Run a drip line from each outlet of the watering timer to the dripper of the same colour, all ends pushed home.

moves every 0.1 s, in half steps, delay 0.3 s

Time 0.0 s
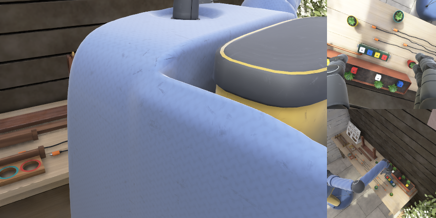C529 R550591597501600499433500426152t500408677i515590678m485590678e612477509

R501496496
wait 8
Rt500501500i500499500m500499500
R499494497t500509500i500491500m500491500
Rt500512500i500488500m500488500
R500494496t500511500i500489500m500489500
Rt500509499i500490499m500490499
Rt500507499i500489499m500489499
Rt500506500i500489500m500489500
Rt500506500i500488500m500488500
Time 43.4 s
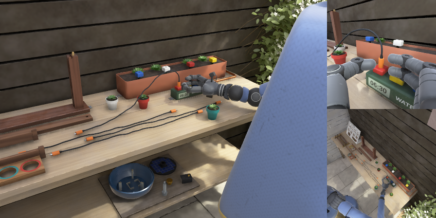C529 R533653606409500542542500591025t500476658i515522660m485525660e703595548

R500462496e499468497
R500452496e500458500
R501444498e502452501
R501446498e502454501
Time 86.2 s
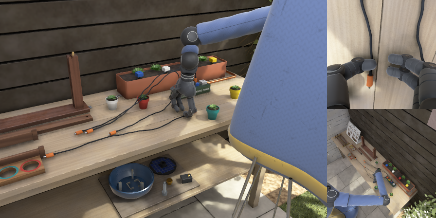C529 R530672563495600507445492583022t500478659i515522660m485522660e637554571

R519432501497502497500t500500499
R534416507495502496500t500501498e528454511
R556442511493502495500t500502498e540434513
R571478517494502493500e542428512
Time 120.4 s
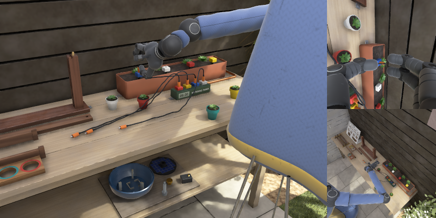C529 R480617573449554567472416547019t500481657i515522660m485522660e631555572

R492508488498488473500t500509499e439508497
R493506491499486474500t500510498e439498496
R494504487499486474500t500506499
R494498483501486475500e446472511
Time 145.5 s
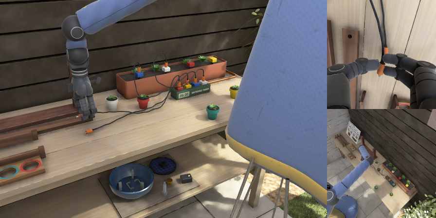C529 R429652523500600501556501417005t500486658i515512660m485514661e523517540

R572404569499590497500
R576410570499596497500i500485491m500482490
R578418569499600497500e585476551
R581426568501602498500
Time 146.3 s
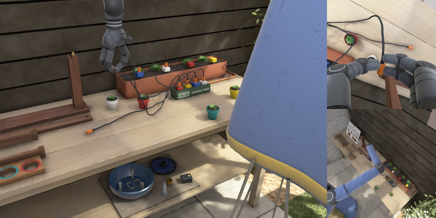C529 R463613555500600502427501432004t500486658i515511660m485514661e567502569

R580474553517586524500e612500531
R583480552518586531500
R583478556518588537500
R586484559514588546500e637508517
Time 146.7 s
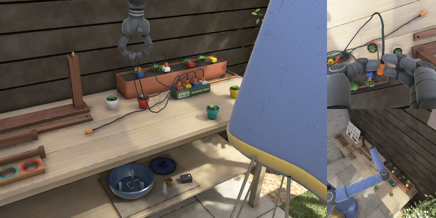C529 R481606568492599515400493494004t500486658i515511660m485514661e591501577

R586490559514584553500e640512510
R584492561512580558500e642528504
R579496561510572562500e646540495
R571498560508562563500
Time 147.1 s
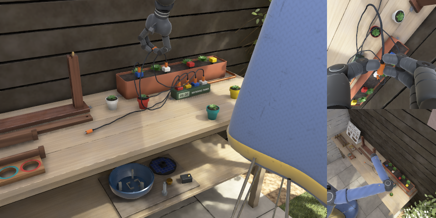C529 R497603580478591534419464546004t500486658i515511660m485514661e613502580

R562498556505552560500
R555498556505544558500
R546500552505536553500e625534467
R538500545503526548500
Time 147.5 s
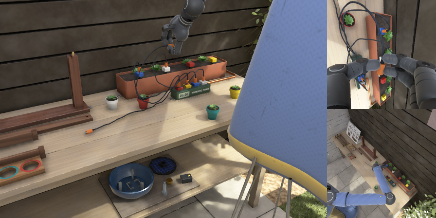C529 R513602594464575556475434571004t500486658i515511660m485514661e643509578

R531498542502520544500
R531498542501518541500
R529498541501516541500
R527502547502514544500
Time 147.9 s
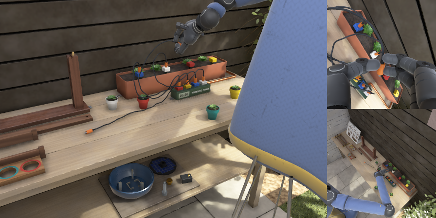C529 R524602607454556569524433570004t500486658i515511660m485514661e672517570

R525500551502512544500
R525500553502512544500
R525502553502512544500e503520497
R528508571500510554500e490526503
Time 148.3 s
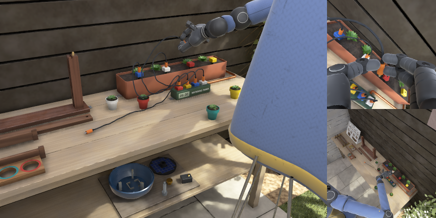C529 R530603616450543575549443566004t500486658i515511660m485514661e681520566

R532514599502510567500
R537532613503508570500
R534554612505504558500
R526574594506500539500e430574514
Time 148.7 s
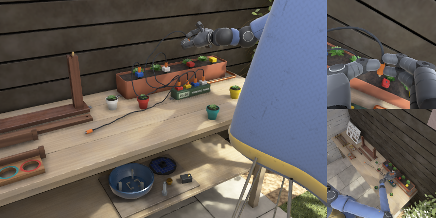C529 R536604631445524580573467560004t500486658i515511660m485514661e683524565

R515588562506500517500e431564512
R505582532e441556507
R497562512e456546502
R498536499e472532500
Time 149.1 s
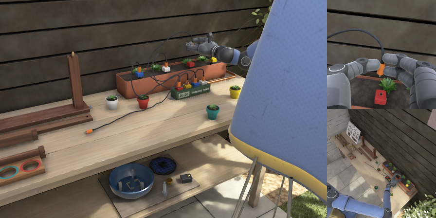C529 R544617654442501582581495558004t500486658i515511660m485514661e674537567

R497514497t500516490i500486492m500483491e485514501
Rt500513492i500489494m500486492
Rt500513493m500486493
hold
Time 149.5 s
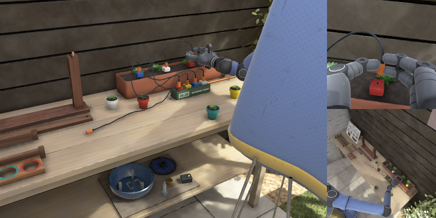C529 R545629657442500582582495558004t500486658i515511660m485514661e665546568

R499496497500500500500
hold
R500494496
hold
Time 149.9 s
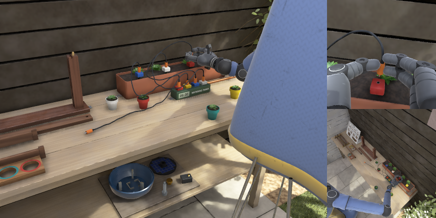C529 R544629657443500582582495557005t500486658i515511660m485514661e665546568

hold
R499496497
hold
R499498497
R499506497503500497500
R497516497508498497500
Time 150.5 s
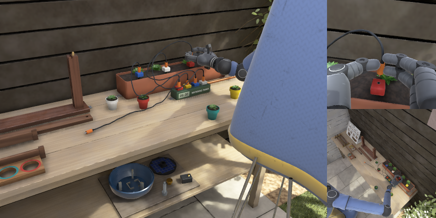C529 R544629657442500582582495557005t500486658i515511660m485514661e665546568

R500518496
R501514498503500499500
R499508497
R500506496
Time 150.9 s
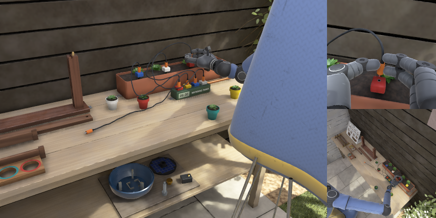C529 R544632657442499581581492558005t500486658i515511660m485514661e663548568

R501502496
Rt500514492i500488494m500485492
Rt500516491i500487493m500483491
Rt500517489i500485492m500482490
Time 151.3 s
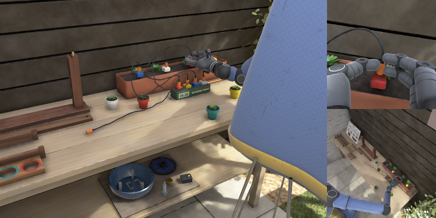C529 R544635657442499581581491558005t500486658i515511660m485514661e661550567

Rt500518488i500485491m500481489
R500504496
R500512496i500485491
R501516496498500499500
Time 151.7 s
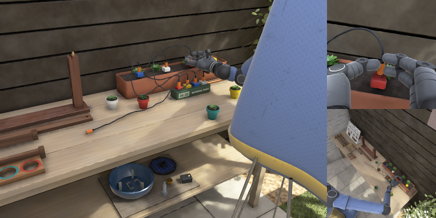C529 R544635657442499581581491558004t500486658i515511660m485514661e661550567

R502520494
R501524492499500497500e485512500
R500524494499500497500
hold
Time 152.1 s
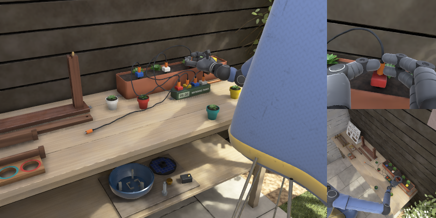C529 R544636657442499582581492558004t500486658i515511660m485514661e661551567

R502522494
hold
hold
hold
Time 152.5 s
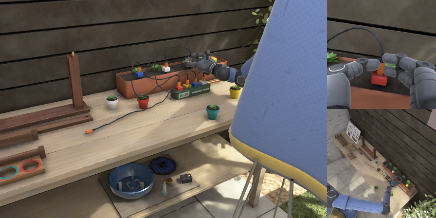C529 R544637657442500582581491557004t500486658i515511660m485514661e660551568

R501508496t500516489i500487492m500483490
R501498498502498501500t500507495i500496496m500493494
R501496498t500495500i500507500m500504498
Rt500491502i500511501m500508499
R502496494502500501500t500490502i500512501m500508499
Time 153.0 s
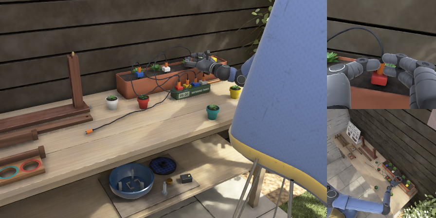C529 R544637657442500582581491558004t500486658i515511659m485514661e660551568

R503494493t500492501i500508501m500508500
R508492486t500498500i500503500
R513492477m500501500
R521492469i500499500m500498500
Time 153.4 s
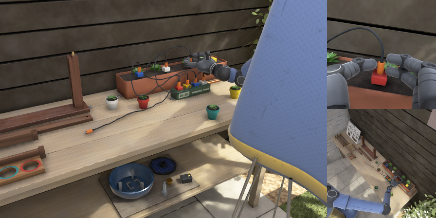C529 R544637657442499581581491558024t500476659i515522660m485522660e661551567

R524490466e514494497
R516492476
hold
hold
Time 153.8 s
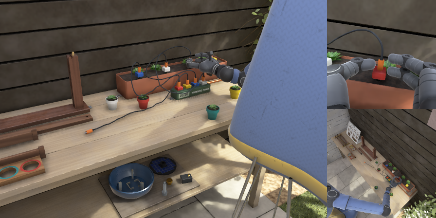C529 R548636651442499581581491558024t500476659i515522660m485522660e665550567

hold
R501496496
hold
R502496494
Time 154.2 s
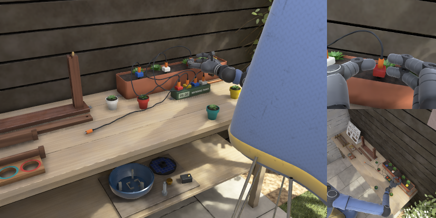C529 R548636650442499581581491558023t500476659i515522660m485522660e665549566

hold
R501496496
hold
hold
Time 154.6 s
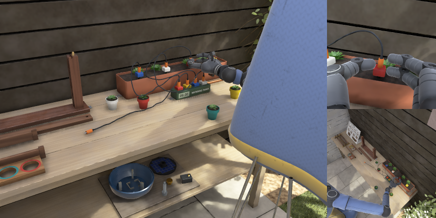C529 R549636650442499581581491558023t500476659i515522660m485522660e665549566

R511482483
R516466465
R506450440
R485442417500500496500e524474499
R456446403499500480500e514470503
R429456397499500463500e502472507
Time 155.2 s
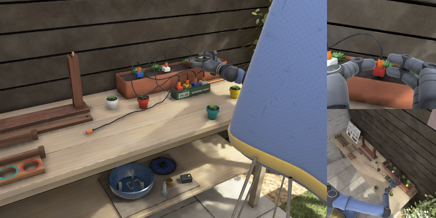C529 R551633647442499581581491558023t500476659i515522660m485522660e669547566

R414466396506496440500e489468513
R411474399513490423500e479468515
R419480410515484422500e477470515
R430484426513480428500e477468515
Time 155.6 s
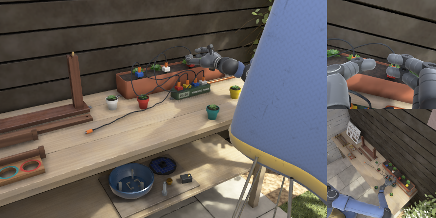C529 R542622627443509582579480557023t500476659i515522660m485522660e672541566

R441486436511480433500e477466515
R455488450510482448500e482466512
R465490463505482459500
R470494467503484465500
